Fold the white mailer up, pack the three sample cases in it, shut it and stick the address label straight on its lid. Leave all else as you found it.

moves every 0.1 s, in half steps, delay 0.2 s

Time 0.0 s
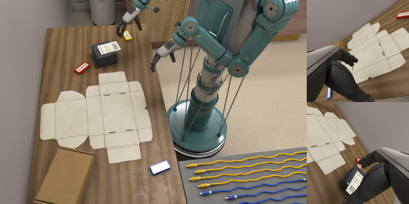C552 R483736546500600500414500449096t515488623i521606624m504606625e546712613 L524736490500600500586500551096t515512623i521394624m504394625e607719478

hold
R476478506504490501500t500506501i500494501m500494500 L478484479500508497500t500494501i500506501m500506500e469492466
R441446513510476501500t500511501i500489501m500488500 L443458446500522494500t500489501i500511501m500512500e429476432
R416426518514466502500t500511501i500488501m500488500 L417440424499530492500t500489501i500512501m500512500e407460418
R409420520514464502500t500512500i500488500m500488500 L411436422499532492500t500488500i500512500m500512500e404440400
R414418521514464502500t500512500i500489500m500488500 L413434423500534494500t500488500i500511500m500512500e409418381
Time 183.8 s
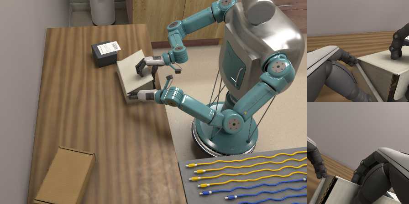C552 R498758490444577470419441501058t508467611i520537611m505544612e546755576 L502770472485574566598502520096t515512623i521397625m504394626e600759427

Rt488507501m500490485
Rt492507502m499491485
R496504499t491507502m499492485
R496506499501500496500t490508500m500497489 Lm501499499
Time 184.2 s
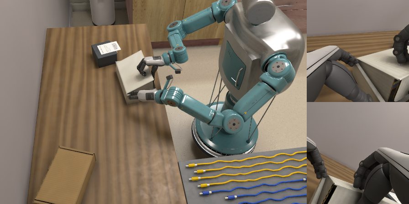C552 R498758491444577471419441501042t495472611i516529601m505529592e546755576 L502770472485574566598502520096t515512623i521398625m504394626e600759427

R496506499502500494500t490507500m500501493
R494504498502498494500t489503496m500503495
R494506498502498494500
hold
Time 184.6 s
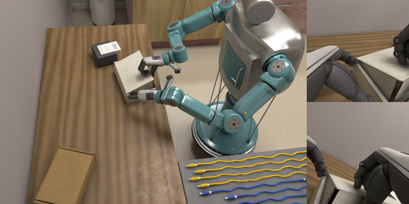C552 R498759491446579472417444501034t487478612i516528600m505527581e546755575 L502770472485574566598502520096t515512623i521398625m504393625e600759427

R497504497503500497500
R497504497
hold
hold
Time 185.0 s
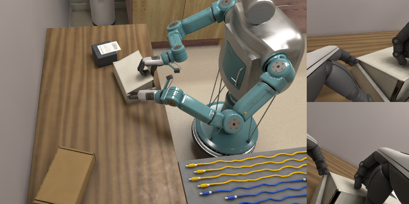C552 R498759490449582473415447500032t483481611i515527599m505529579e546754575 L502770472485574566598502520096t515512623i521398625m504393625e600759427

R502506501498498499500t498498499m500501498 Lm500500501
R506508505498498496500t501500500i500499500m500499500
R512508508500498494500t501500500i500501500m500501501
R519510508502498491500t501499499i501502500m500501502 L504528501
R519520508506496492500i501502501m500502502 L504522501
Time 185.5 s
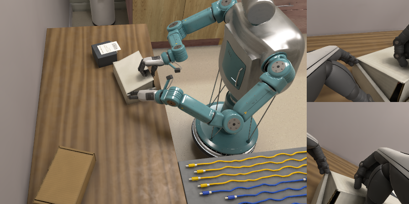C552 R499760491451582471414448500033t484480612i516527600m505529578e546755576 L502770472485573566598502520096t515512623i521398625m504393625e600759427

R516530509510494495500t496500499i501503503m500502504 L504512498
R516534509511494493500t513505507i506520515m500515526e501500511 L505502497i493513502
R515530507511496493500t516510509i507537522m500527535 L506494492
R515528507511496493500t517511509i504545521 L506486490i496509501
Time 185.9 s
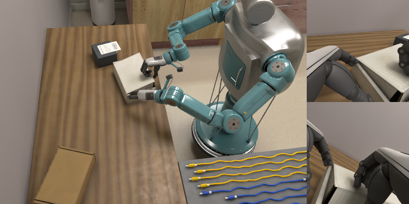C552 R503764493456586474412453494034t484481612i517531601m505531582e547756578 L502769472487574566598500520096t515512623i520399626m503394626e599758427

R515530507510496495500t511508505i500538511 L505474488i501501500
R513530509510496495500t506505502i499511503m500508505 L506470487i505488498
R513528509510496495500t503505501i500491498m500505503 L504472485i506485498
R509518505t501505500i501484497m500504502 L503482490
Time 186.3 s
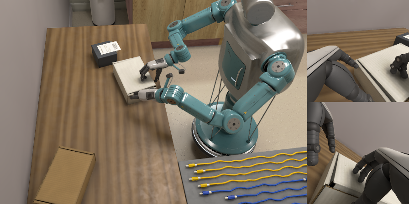C552 R507770495460589479410457488060t503492622i522578625m505557615e548757580 L503765470489574566598496520096t515512623i515409627m504394626e598755425

Rt501504500 Li503495499
Rt500504500i500492498m499500501
Rt500504500i499492498
Rt500505501i499491498m499499501 Li500499500
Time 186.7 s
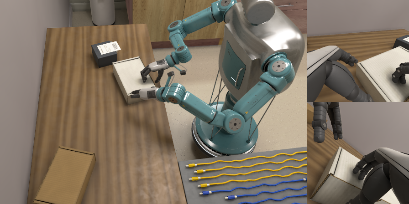C552 R508772496461590482410459486052t505497622i523569623m505561617e548757580 L504762468490575566598496520096t515512623i520396625m504394626e598754424

Rt500505501i499490498m500498501
R502494504t510506502i498511503m500519509 L511498496489500501500t500495501i500508501m500506499
R504460508t510510501i498513503m500519508 L533492489469500503500t500490501i500512501m500511499
R499430520500498500500t508502501i498512502e481468507 L550486485455502504500t500487501i500510500m500511500
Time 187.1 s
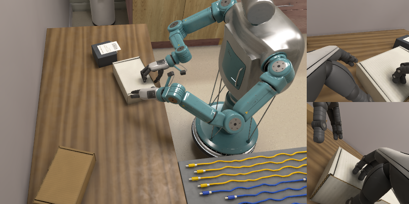C552 R508772496461590482410459486045t505503623i523565623m504561618e548757580 L504762468490575565598496520096t515512623i521396625m504394626e599754424

R490424533500498503500t503507500i499506500e479462524 L557486485451502505500t500487500i500506498m500512500
R478442547497494513500t501505500e489474553 L555488484451500505500t500489500i500506499m500513500
R472462552492486528500e506490586 L555488484449500504500t500488500i500511500m500512500e512474471
R469480552489480538500e523500606 L554488486449502504500t500487500i500513500m500512500
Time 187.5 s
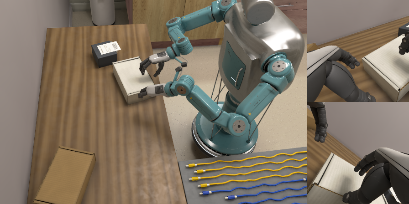C552 R507758502460590481411457484054t515510625i521579625m504579625e545751586 L515760464486592537598507519074t515497624i521409625m504408625e602751417

R469492549488478542500e535502611 L554490486451502503500t500489500i500512500m500511500
R470502548488476542500 L542494488462500502500t500497500i500502500m500502500
R468502547488476542500 L521498494482500500500t501485498i500510499m500506499
R470502545488478542500 Lt500499500i500503500m500503500
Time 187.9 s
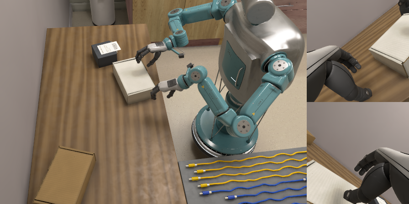C552 R501754511443576470426436478051t515514624i521580625m504579625e549750603 L525758459483598506598516515049t515485624i521421625m504421625e604747413

R470502545488476542500 Lt501492499i500507499m500505499
R477504533491480532500 Lt500504500i500498500m500501500
R490506515 Lt500503500
R499502502499498504500 Lm500499501
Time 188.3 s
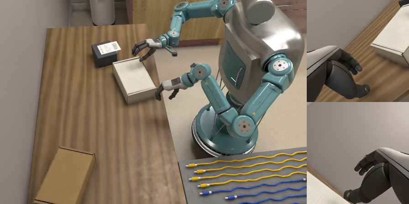C552 R493753522429550451458414473050t515514624i521580625m504579625e561752622 L528758458483598498598518514035t516477624i521428625m504426625e604746412

hold
hold
L500500500 B503496495
B510486482
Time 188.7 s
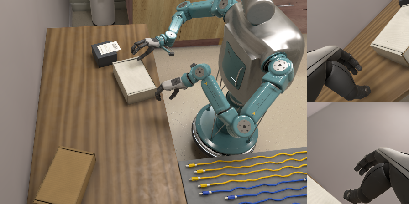C552 R492754522428547449462412473050t515514624i521580625m504579625e562753622 L528758458483598498598517514040t515481624i521426625m504425625e604746412

B517473466
B522463455
B523462453
B519469461
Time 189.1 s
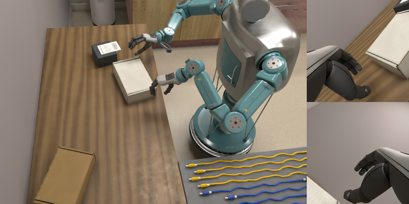C552 R487753535425547453460412475050t515514624i521580625m504579625e562753631 L519758469482598499598518508041t515481624i521426625m504425626e592746420

B511483478
hold
hold
hold
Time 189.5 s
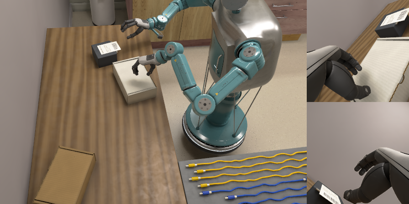C552 R476754567420547462457412480050t515514624i521580625m504579625e562753652 L500758497483599500598517497041t515481624i521425625m504425626e567746438

R497502503
hold
hold
R493530496t500503500i500497500m500497500
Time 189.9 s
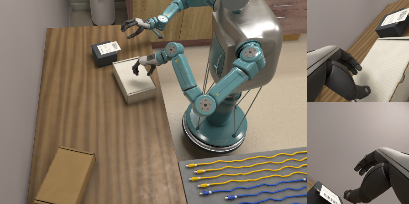C552 R477754565420547462458412480050t515514624i521580625m504579625e562753651 L501758496483598501598517497041t515481624i521425625m504425626e568746438

R485558496t500505500i500495500m500495500
R481568494500502500500
R482562493t500505500i500495500m500495500e505532473
R481548492t500504500i500495500m500495500
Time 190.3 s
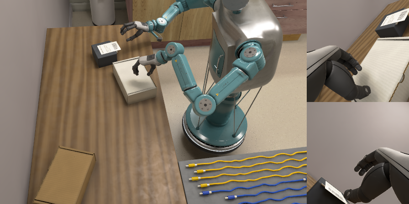C552 R475760564420547462458412480046t515516625i521577625m504577625e563757649 L501758496483598501598517497041t515481624i521425625m504425626e568746438

R477532491t500504500i500495500m500495500
R475518489t500504500i500495500m500495500
R476506488t500504500i500495500m500495500
R476500488t500505500i500495500m500495500
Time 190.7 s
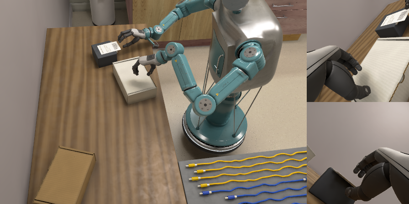C552 R470771562420547462458412480034t516521625i521571625m504570625e562763642 L501758496483598501598517497041t515481624i521425625m504425626e568746438

R478500489t499505500i500495500m500495500
R487500494t499505500i500495500m500495500
Rt500505500i500495500m500495500
Rt500505500i500495500m500495500
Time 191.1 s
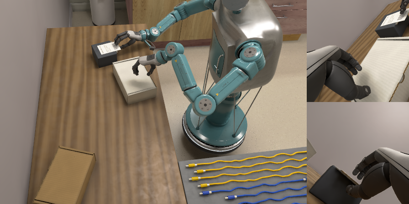C552 R465771560420547462458412480024t515526625i521565625m504565625e560764639 L501758496483598501598517497041t515481624i521425625m504425626e568746438

Rt500505500i500495500m500495500
Rt500505500i500495500m500495500
Rt500505500i500495500m500495500
Rt500505500i500495500m500495500
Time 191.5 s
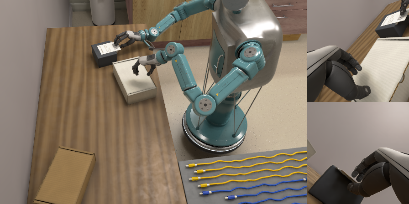C552 R465771560420547462458412480011t515532625i521559625m504558625e560764638 L501758496483598501598517497041t515481624i521425625m504425626e568746438

Rt500505500i500494500m500495500
Rt500506500m500499500
Rt500506499i500499499
Rt500505498i500496498m500498498
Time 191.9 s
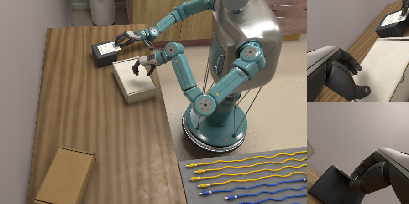C552 R465771560420547462458412480002t515537625i521554626m504554626e560764638 L501758496483598501598517497041t515481624i521425625m504425626e568746438

Rt501509497i499493497m500495498
Rt501511496i499489496m500493497
hold
Rt501511496
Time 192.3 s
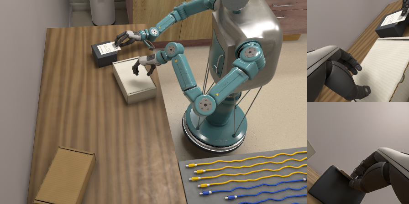C552 R465771560420547463458412480000t515539625i521554626m504554626e560764638 L501758496483598501598517497041t515481624i521425625m504425626e568746438

hold
hold
R504486501
R509468505
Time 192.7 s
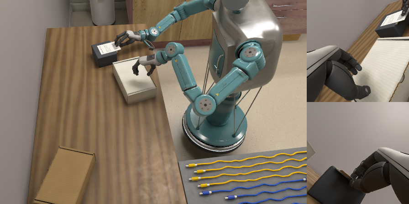C552 R465771560420546462458411480000t515540624i521553626m504553625e560764638 L501758496483598501598517497041t515481624i521425625m504425626e568746438

R513454506
R513448506e489468525
R512446505e488466527
R512442508e491466523
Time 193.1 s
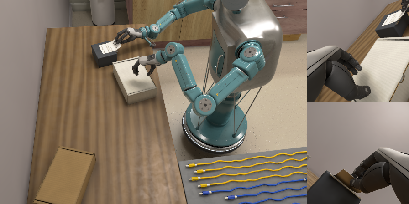C552 R466765561420547463458412480000t515541624i521552625m504552625e559761641 L501758496483598501598517497041t515481624i521425625m504425626e568746438

R515430507e489460525
R516424506e488456524
R510452503e493470515
R503484503
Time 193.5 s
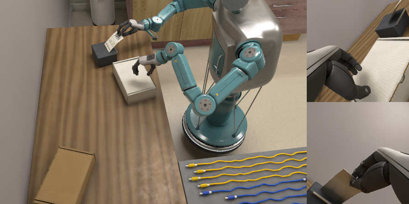C552 R469751562420547463458412480000t515541624i521552625m504552625e557753647 L501758496483598501598517497041t515481624i521425625m504425626e568746438

hold
hold
R519500456 L498502477497522495500
R538500412500502500500 L495502456494542492500
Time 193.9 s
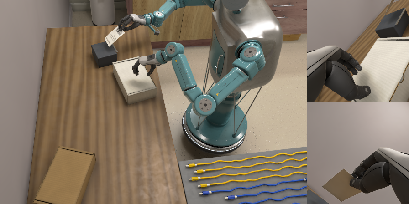C552 R471745563420547463457412480000t515541624i521552625m504552625e556749649 L501758496483598501598517497041t515481624i521425625m504425626e568746438

R547500393e464536425 L493502444494550492500
R545500397500502500500e466532419 L493502447494552492500
R544498398500502500500e471532410 L493500449492552491500
R545500397500502500500e478532402 L494500448492550491500
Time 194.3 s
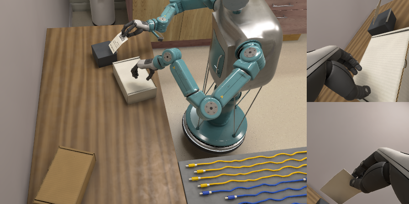C552 R477745548420547463457412480000t515541624i521552625m504552625e551754639 L500758488488599500595512472041t515481624i521425625m504425626e573743430

R545502397500502500500e483528399 L494502448494550492500
R545500397500502500500e490524397 L494502448494552492500
R545500397500502500500e497520392 L494502448492552491500
R543500406500502500500e503514400 L495502454492548491500
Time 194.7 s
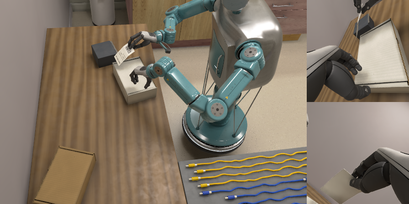C552 R487745525419547465457412481000t515541624i521552625m504552625e546761618 L499759477494600499578504438041t515481624i521425625m504425626e576738426

R526500441e505506439 L496502473497530495500
Re501500480 L499500492498512499500
hold
R499500502
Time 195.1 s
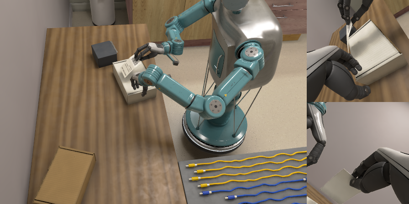C552 R495745506418547466457412482000t515541624i521552625m504552625e546764599 L498759467499600496554497416041t515481624i521425625m504425626e572734427

hold
hold
R500500500 L501500498
R501500498
hold
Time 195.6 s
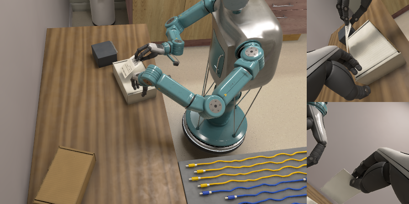C552 R495745507419547466457412482000t515541624i521552625m504552625e546764599 L498759468499600495554497416041t515481624i521425625m504425626e572734427

hold
hold
R503520503
R509538505
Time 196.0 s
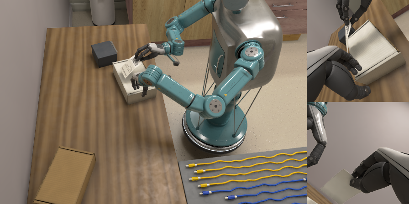C552 R495745506419547466457412482000t515541624i521552625m504552625e546764599 L498759467499600495554497416041t515481624i521425625m504425626e572734427

R510542506
R510536503
R510532503
R512530505e508508509 L499500502
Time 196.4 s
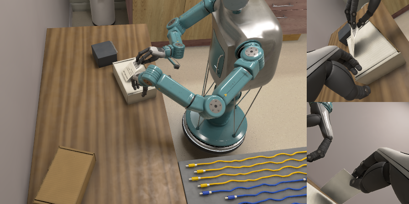C552 R497752507419547466457412482000t515541624i521552625m504552625e549767600 L498759467499600495554497416041t515481624i521425625m504425626e572734427

R513530506 L493500515
R510530506 L481504531
R509528505 L466508555
R507528504t500508497 L455508575
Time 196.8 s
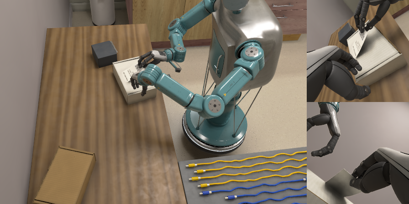C552 R499759508419547466457412482000t515541624i521552625m504552625e551770602 L497759469499600495554497416041t515481624i521425625m504425626e572734428

R506524502 L454512585
R504518501 L459514588
R503514500 L461514590
R502512501 L464516582
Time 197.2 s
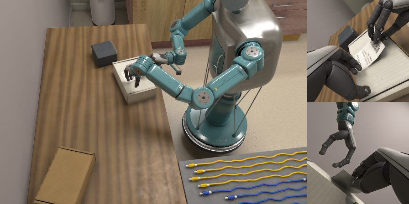C552 R501764509419547466457412482000t515541624i521551625m504552625e554772603 L488762486499600495554496416041t515481624i521425625m504425626e562735438

R502508501 L476522556
R500504500 L488528527
R500502500 L495532509
L499532502
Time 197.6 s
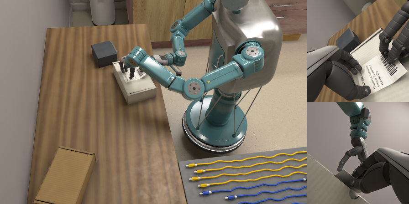C552 R501767509419547466457412482000t515540624i521551625m504552625e555773603 L482767501499600495554496416041t515481624i521425625m504425626e555735452

L501526498
R498502499 Li500498501
hold
Li501496502m500497501
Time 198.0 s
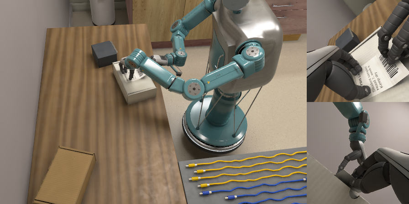C552 R501767509419547466457412482000t515540624i521551625m504552625e555773604 L481768502497600497554499416038t515481624i521428624m504427624e555737452

Rt500507498i499494498m500497499
Rt500502499i500498499m500499499 Li501495502
R500496500t500499500i500501500m500501500 Li501494502m500497501
R498496499t500499500i500502500m500502500
